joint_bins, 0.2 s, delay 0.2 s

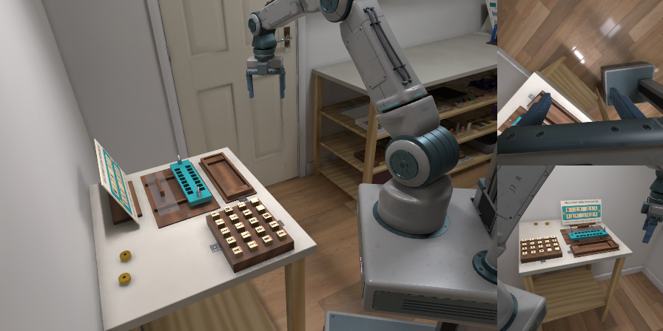R joints 44 32 -2 78 2 70 -134, 464 -408 209, 0 1 -100, -100 4 0, 95. Torso joints 519. Base. Camera 243 714 615, 23 -83 -51, -97 -22 -8

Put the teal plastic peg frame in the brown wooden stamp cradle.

116 134 134 120 124 130 128 220 128 128 128 128
